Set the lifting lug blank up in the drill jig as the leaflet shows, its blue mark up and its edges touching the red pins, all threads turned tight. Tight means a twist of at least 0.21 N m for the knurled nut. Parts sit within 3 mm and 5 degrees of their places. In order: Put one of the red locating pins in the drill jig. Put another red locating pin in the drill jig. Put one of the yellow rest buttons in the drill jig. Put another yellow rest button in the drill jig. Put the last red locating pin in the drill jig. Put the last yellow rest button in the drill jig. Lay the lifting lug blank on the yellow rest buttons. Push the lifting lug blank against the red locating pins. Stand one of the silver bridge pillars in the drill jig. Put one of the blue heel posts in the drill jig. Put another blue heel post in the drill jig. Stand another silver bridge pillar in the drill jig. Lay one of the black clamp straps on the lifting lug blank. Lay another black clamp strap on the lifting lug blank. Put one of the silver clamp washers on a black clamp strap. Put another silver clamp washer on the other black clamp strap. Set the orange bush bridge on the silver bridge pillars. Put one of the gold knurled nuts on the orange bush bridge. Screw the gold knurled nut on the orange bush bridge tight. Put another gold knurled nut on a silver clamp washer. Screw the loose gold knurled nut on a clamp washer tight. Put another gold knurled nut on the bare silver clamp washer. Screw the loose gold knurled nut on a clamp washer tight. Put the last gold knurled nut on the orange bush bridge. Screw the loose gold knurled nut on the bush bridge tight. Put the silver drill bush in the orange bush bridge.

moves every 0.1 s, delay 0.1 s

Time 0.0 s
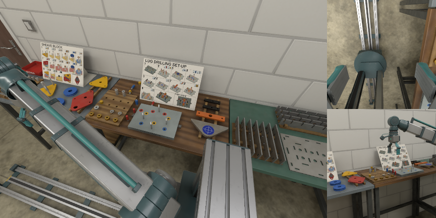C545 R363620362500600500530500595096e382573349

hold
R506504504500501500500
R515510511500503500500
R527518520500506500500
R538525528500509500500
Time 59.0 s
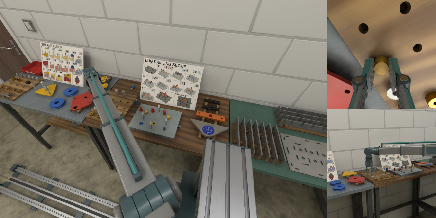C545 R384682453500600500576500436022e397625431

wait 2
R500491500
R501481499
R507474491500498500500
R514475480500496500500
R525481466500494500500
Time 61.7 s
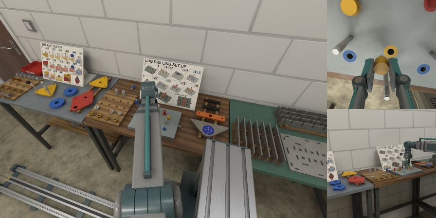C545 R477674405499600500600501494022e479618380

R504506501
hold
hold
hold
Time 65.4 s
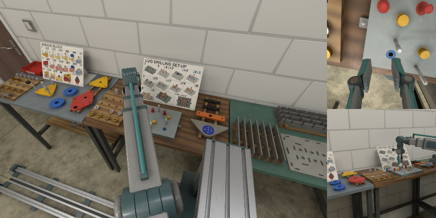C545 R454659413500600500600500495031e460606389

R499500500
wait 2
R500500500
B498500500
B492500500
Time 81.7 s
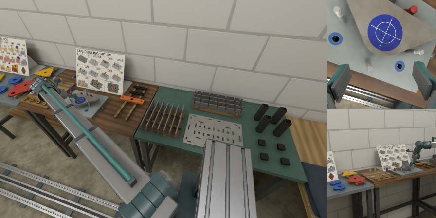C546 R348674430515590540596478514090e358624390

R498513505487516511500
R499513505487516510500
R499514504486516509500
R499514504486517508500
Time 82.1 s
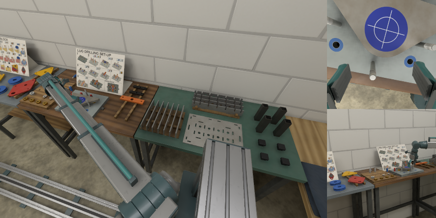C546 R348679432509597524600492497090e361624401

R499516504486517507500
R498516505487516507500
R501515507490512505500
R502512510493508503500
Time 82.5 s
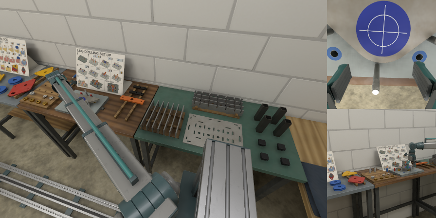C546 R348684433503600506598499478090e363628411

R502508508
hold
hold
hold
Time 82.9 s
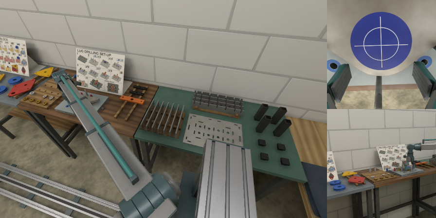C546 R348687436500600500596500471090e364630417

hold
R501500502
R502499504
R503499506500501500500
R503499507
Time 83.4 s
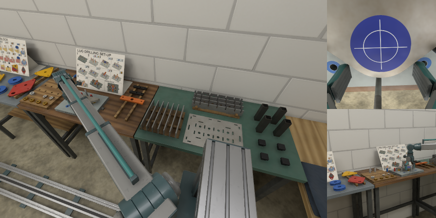C546 R349687437500600500596500471090e365630418

R501500506
R499500506
R497500506500499500500
R496500507
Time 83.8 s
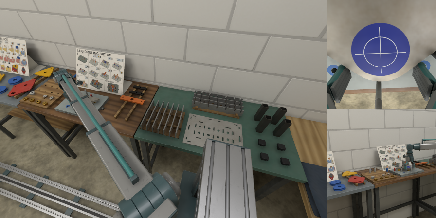C546 R349687438500600500596500470091e365630419

R496500506
hold
R498500502
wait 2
R498500502
R497500503501498500500
R496500503
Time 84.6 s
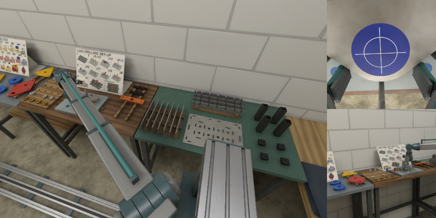C546 R348687440500600499596500471091e364630421

hold
hold
hold
R498500501500499501500
hold
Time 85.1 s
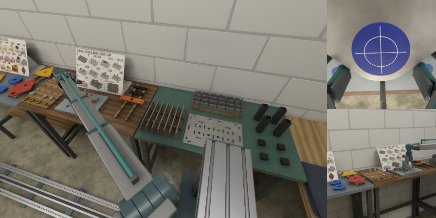C546 R348687440501600500596499472091e364630421

R498500501500498501500
hold
hold
hold
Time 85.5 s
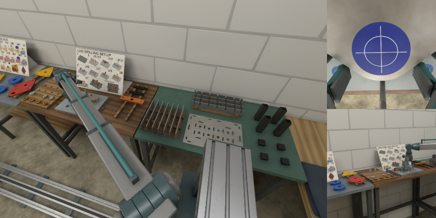C546 R348687440500600500596500473091e364630421

hold
R497500501
hold
hold
R497500501500498500500
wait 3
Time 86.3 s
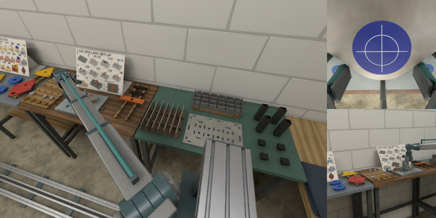C546 R347687440500600499597500474091e363630421

R499500499501499500500
R499498498
R500489497
R500477498
R501465499
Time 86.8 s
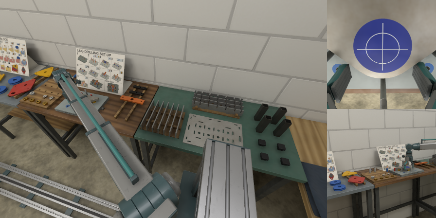C546 R347686439500600500597500475090e364629420

R500460500
R500468500
R500481500
hold
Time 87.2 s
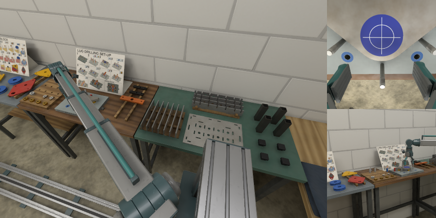C546 R347673439500600500597500475090e364617420

hold
hold
B501500500
B505500500
B514500500
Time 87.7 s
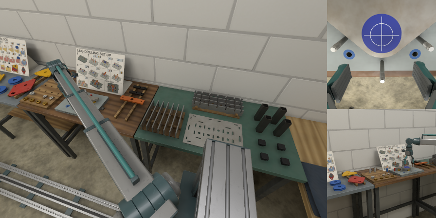C546 R347672439500600500597500475090e363617420

B524501500
B534501500
B542500500
B550500500
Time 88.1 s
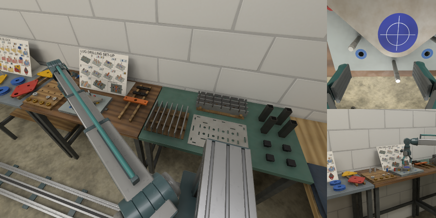C546 R349670443500600500597500475090e365615424

B556500500
B561501500
B565501500
B568500500
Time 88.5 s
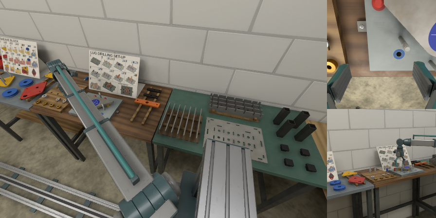C545 R345671448500600500597500474090e362616429

B569500500
B568501500
B566501500
B563500500
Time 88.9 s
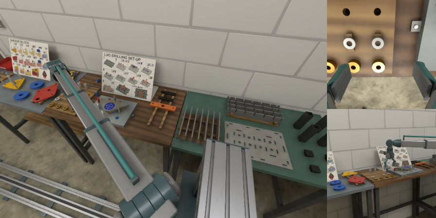C546 R347669445500600500597500474090e363614426

B559500499
B553501499
B546501500
B537500501
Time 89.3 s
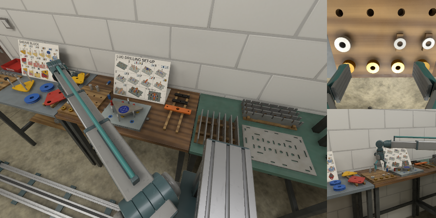C546 R350670445500600500596500473090e366614426

B528500500
B519500500
B509500500
hold
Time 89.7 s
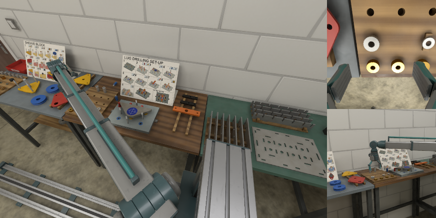C546 R348670440500600500597500474090e364614421

hold
hold
hold
hold
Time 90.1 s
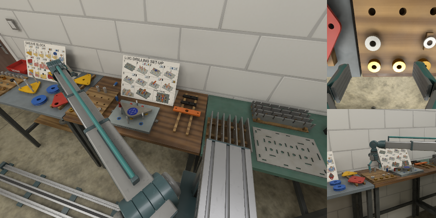C546 R348669440500600500597500474090e364614421

hold
R505495508
R510490518
R519490533500501500500
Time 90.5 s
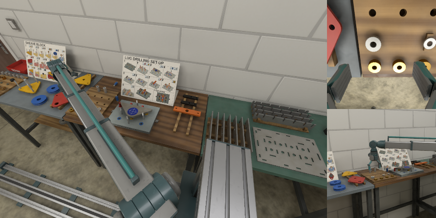C546 R350668442500600500597500474090e366613423

R525495545500501500460
R530501554500501500460
R531504556500501500460
R532506557500502500500
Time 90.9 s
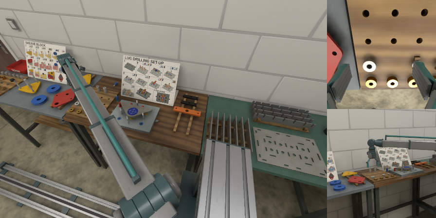C546 R358667456500600500596500473086e371612434

R531506556500502500460
R529508552500501500467
R526510546500501500500
R519512533
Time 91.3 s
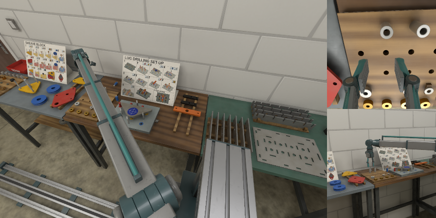C546 R368669475500600500596500472036e380614452

R512512521
R506508510
hold
R501501501
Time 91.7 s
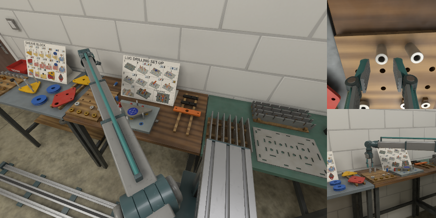C546 R372673482500600499596500471036e385617461

hold
hold
R499509500
R499518500
R499521500
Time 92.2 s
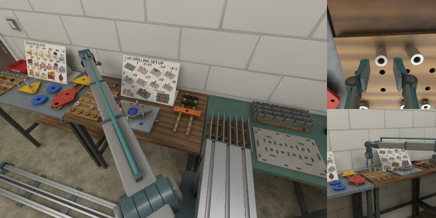C546 R373674483500600500596500471036e385618461

R500518500
R500510500
hold
hold
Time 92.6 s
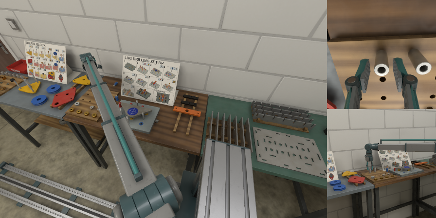C546 R372680483500600500596500471036e385624461

R500500500501500500475
hold
hold
hold
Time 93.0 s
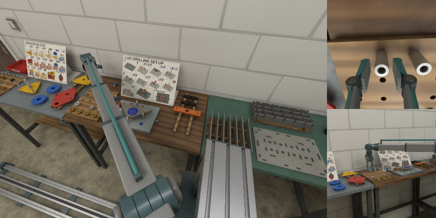C546 R372680483500600501596500471026e385624461

hold
hold
hold
hold
R500491500
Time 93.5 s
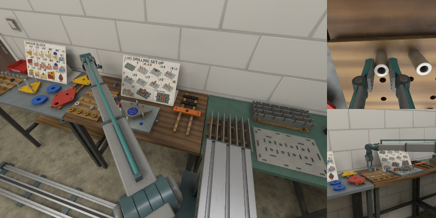C546 R372680483500600501596500471021e385624461

R500481500
R503470498
R508464495
R522464488
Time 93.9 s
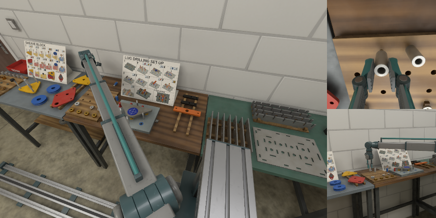C546 R373672482500600501596500471021e386616460

R537466480
R550474472
R555481469
R557489467
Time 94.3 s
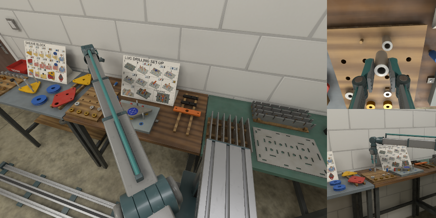C546 R388662474500600501596501471021e400608451

R558493467
R559496467
R558496467
R558497467
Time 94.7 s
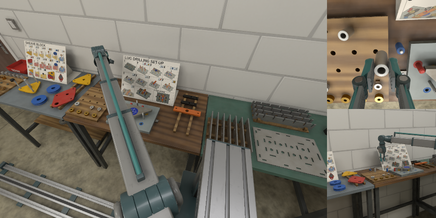C546 R408660462500600501596501471021e418606439

R558497467
R558497467
R559497467
R559497467
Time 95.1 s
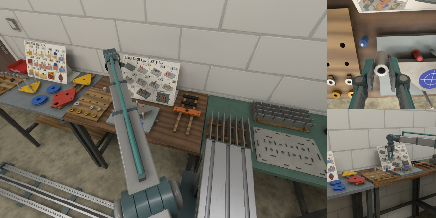C546 R426659452500600501596501471021e432606430

R558498467
R554500469
R548502473
R536506480
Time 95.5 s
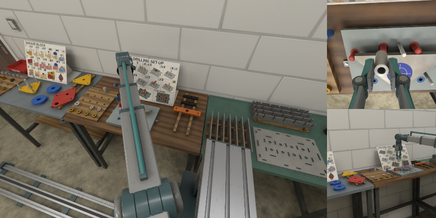C546 R448659440499600501596501471021e454606415

R524509487
hold
R504504498
hold
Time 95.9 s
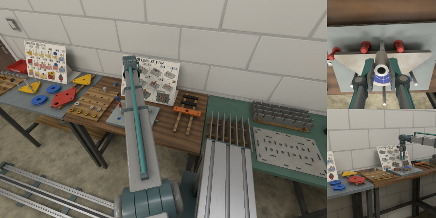C546 R454661436500600501596500471021e459608412

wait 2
R500500500
R501502500
R501503500
R501505500
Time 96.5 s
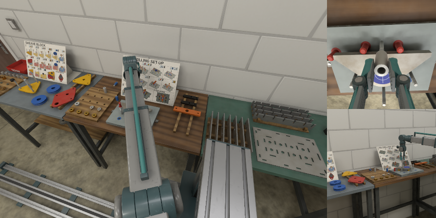C546 R454662436500600501596500471021e459608412

R500506500
R500507499
R500505500
hold
